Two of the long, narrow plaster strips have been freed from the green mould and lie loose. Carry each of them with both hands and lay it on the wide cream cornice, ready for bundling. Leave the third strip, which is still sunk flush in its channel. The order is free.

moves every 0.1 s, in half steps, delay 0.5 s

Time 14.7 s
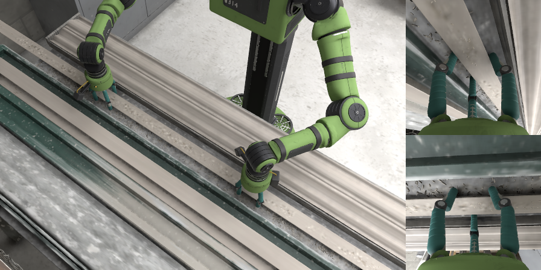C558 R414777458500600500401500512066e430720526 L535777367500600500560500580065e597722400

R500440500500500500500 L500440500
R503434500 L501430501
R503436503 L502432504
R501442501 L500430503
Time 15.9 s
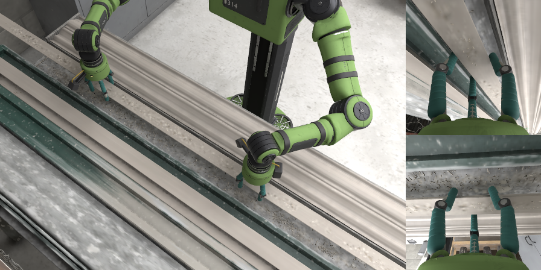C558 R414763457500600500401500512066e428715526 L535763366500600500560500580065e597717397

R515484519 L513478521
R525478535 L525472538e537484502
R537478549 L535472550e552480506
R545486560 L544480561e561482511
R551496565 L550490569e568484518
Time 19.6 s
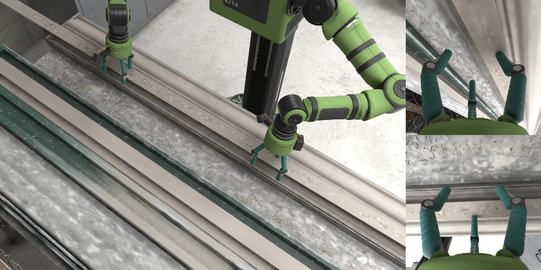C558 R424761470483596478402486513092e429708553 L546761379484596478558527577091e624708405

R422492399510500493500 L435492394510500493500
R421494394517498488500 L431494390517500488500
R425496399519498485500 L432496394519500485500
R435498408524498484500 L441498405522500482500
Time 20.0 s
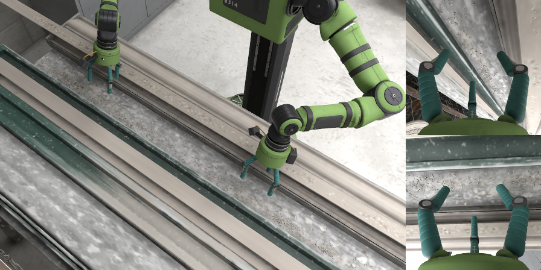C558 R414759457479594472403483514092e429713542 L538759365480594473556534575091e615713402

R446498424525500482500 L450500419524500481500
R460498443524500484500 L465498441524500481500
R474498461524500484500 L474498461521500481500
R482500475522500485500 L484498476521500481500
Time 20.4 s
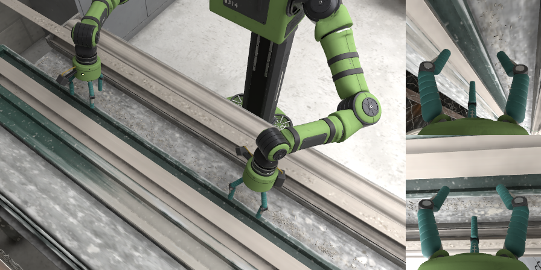C558 R402758441485597479402487513092e428715520 L527758348484597480557526578091e596714395

R490498488517500488500 L491498486517500485500
L497498494
R497498500506500497500
hold
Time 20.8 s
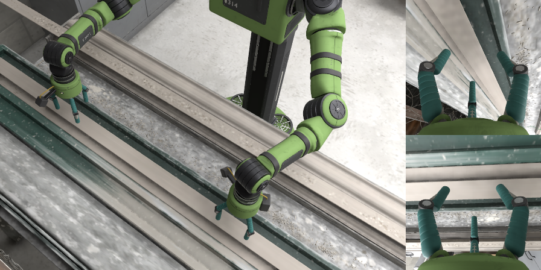C558 R394758430495600492401496511092e431707496 L521758337494600493559509580091e573706392

R500498500
hold
R500502500
hold
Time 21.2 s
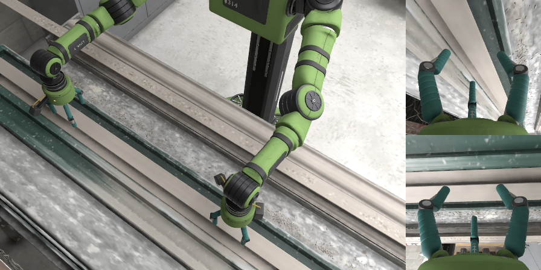C558 R393758429500600500401500511092e436699484 L520758335500600501560500580091e560700392

hold
L492506506
R501502499 L482514510
R511514491 L464524521
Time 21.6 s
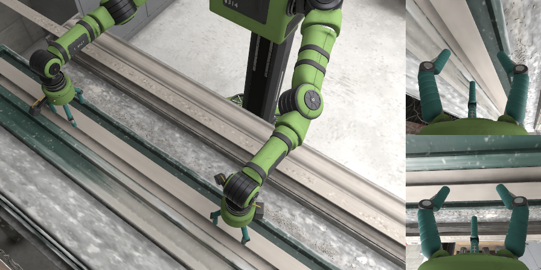C558 R393757429500600500401500511092e436699483 L520758335500600500560500580091e560700392

R521528481 L454532525
R528536477500502500500 L455532527
R526536478 L465528519
R521540484 L480532512
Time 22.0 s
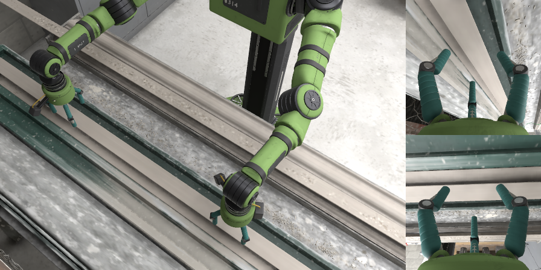C558 R393758429500600500401500511092e436699484 L519758336500600500560500580091e559700393

R511546491 L489540506
R506548497 L497544503
R501542499 L499540501
R500530500 L500528500
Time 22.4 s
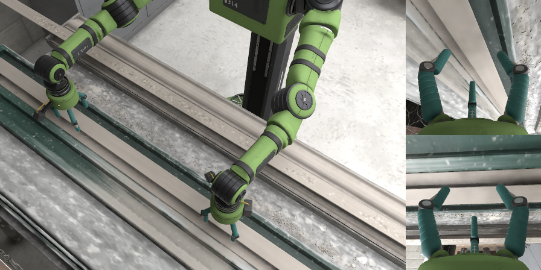C558 R396762426500600500401500512092e438701482 L512763340500600500560500580091e555702395

R501516501 L501516501
hold
hold
hold
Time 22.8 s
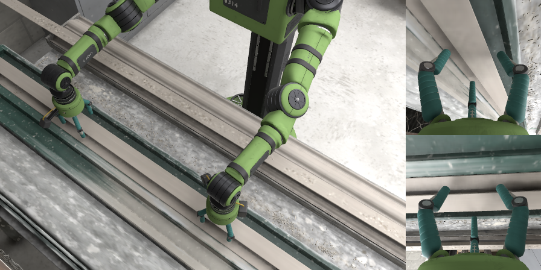C558 R398769425500600500401500512092e441702479 L511769340500600500560500580091e552703396

R500500500500500500475 L500502500500502500474
hold
hold
hold
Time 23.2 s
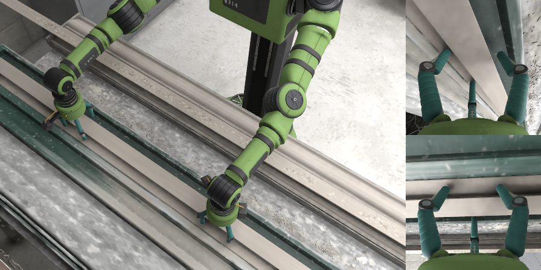C558 R398771425500600500401500512092e442703479 L511771341500600500560500580091e551703397

L499502501500500500500
hold
R500500500500500500494 L499500501500500500492
R500494500 L499496501
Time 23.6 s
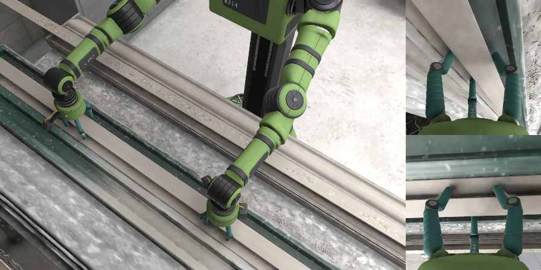C558 R398771425500600500401500512071e441703479 L511771341500600500560500580071e551703397

R501486501 L500488503
R501472501 L500474503
R501458501 L500458503
R501444501 L501444501
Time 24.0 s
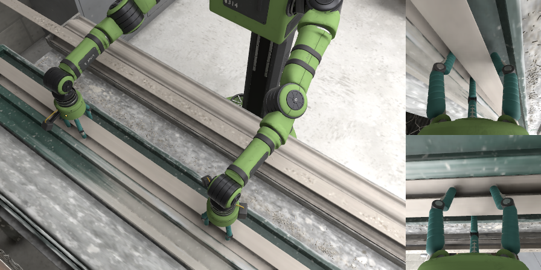C558 R398771425500600500401500512071e441703479 L511771341500600500560500580071e552704397

R503442503 L503438503
R504454504 L502446504
R502464504 L500452506
R502476504 L500466503
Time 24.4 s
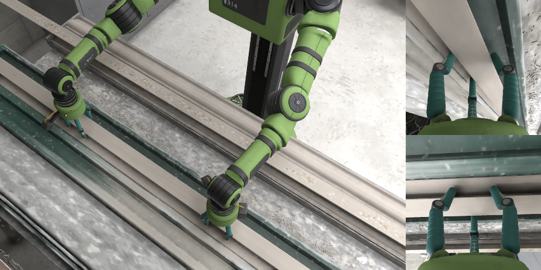C558 R398770425500600501401500512071e440704481 L511770341500600500560500580070e554705396

hold
L503482503
hold
hold
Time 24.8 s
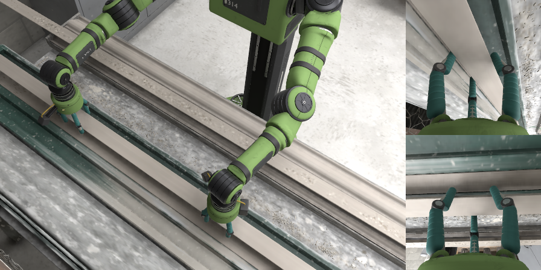C558 R398763425500600501401500512071e438702483 L511763341500600500560500580070e557703394

hold
hold
hold
R503492506 L503486506
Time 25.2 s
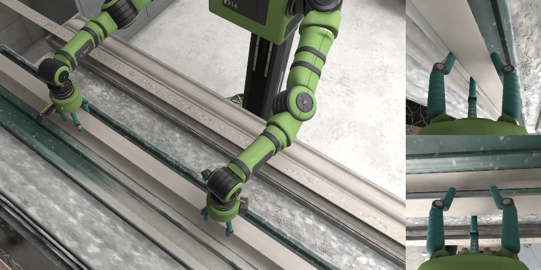C558 R398761425500600500401500512071e437702484 L511761340500600500560500580070e557702394

R504490507 L503484508
hold
hold
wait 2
R512488514 L510484515
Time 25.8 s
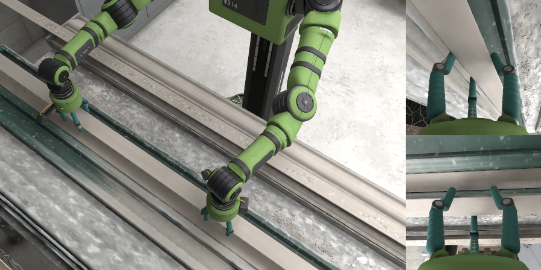C558 R398761425500600500401500512071e437702484 L511761340500600500560500580070e557702394

R521484528 L519478529
R538480550e469546579 L537474551e582542492
R554478571 L553472572e602550495
R567480589 L566474590e617552501
R575482599 L573478600e620544507
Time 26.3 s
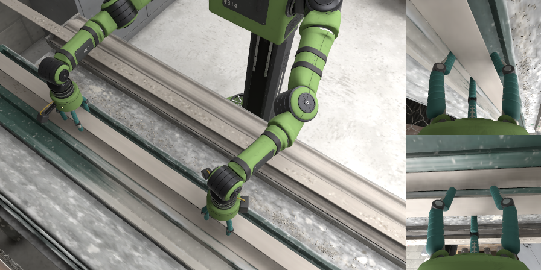C558 R398761426500600500401500512071e436703485 L511761341500600500560500580070e559703394

R578488604e475526625 L578482604e622524508
R579490606e478510622 L578486607e620508510
R581492607e478488622 L579488608e616498514
R582494608e483482616 L581488610e609496518
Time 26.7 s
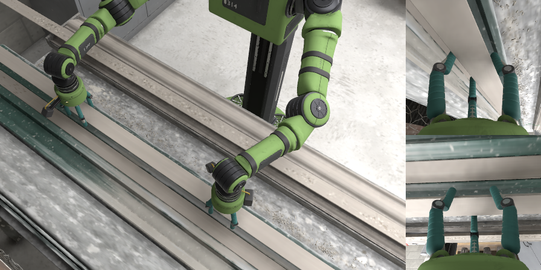C558 R403759432500600500401500512071e431710499 L516759348500600499560501580070e573710393

R582496608e490480612 L581490610e604494524
R581496607 L579488608e600488526
R581496607 L578490607e597480529
R579496606 L578490607e596472530
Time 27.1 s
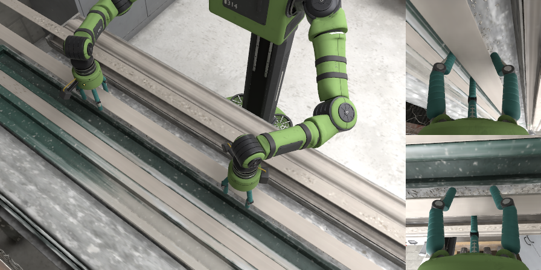C558 R415758448499600500401499512071e427714518 L528758363500600498560502580070e593714394

R579498606 L578496607e593464533
R578504604 L578500604e589458535
R573514597 L572510599e580456535
R566522587 L564516589e569454532
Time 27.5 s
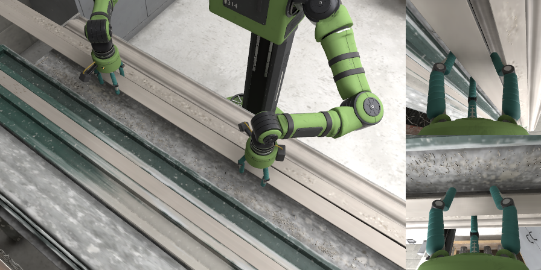C558 R427758464499600500401499512071e426711536 L540758379500600498560501580070e609712399

R551530568 L550524569e550464526
R535532547 L535528550e534474519
R521530528 L519526529e517490511
R510526512 L509522514e507498507
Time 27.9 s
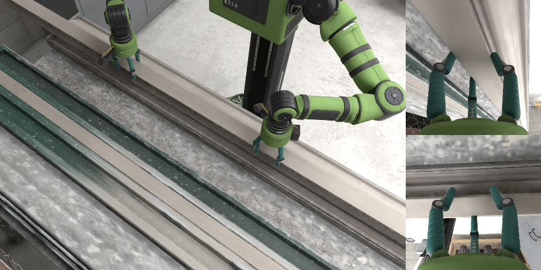C558 R439758480499600500401499512071e428705551 L552758395500600498560501580070e623707404

R503522506 L503516506e503502503
R503516503 L502510504e501500501
hold
hold
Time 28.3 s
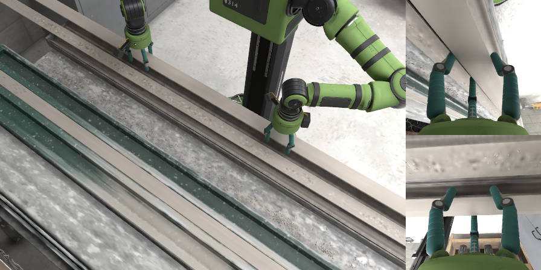C558 R447763490500600500401500512071e429700558 L560763405500600499560501580070e630703408

R501498501
L500492503
hold
hold
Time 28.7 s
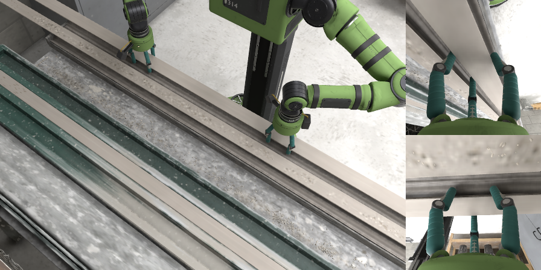C558 R447767491500600500401500512071e430701558 L560767406500600499560500580070e630704408

hold
hold
R500498500 L499494501
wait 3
R500500500500500500514 L499500501501500501514
hold
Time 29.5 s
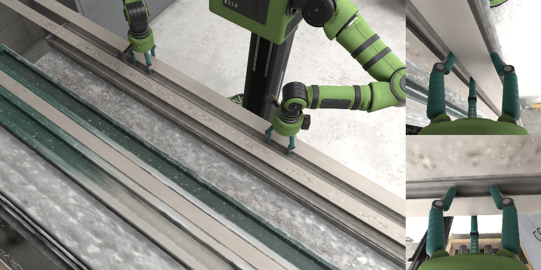C558 R447768491500600500401500512071e430702558 L560768406500600499560500580070e630704408

hold
hold
R500498500 L501500501
R500486500 L501486501
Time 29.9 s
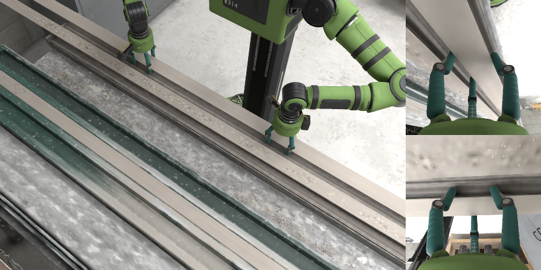C558 R447768491500600500401500512075e430702558 L560768406500600499560501580073e630704408

R500470500499500501500 L500470500
R493462496496500504500 L497462492496500502500
R483460489493500510510 L494462480489500503510
R467454477486500517500 L486456462479500508500
